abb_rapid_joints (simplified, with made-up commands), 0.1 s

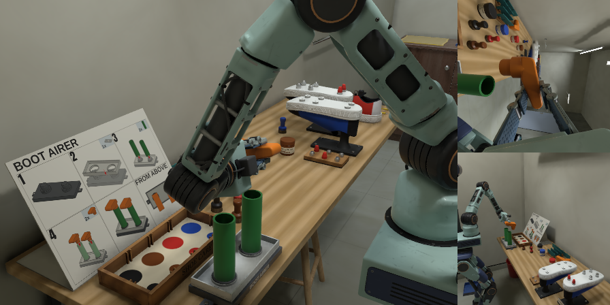R joints -51 39 -12 117 -50 90 49, 379 2 268, 8 -98 -17, 30 -14 94, 29. Torso joints 359. Base. Camera -39 795 663, 49 -77 -41, -85 -53 0
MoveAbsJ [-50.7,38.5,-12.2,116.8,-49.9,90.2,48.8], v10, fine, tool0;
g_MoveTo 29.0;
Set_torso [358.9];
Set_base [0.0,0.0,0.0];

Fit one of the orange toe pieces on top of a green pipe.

MoveAbsJ [-54.8,43.8,-11.5,116.9,-46.2,95.4,54.6], v300, fine, tool0;
g_MoveTo 14.2;
Set_base [0.0,-0.2,0.0];
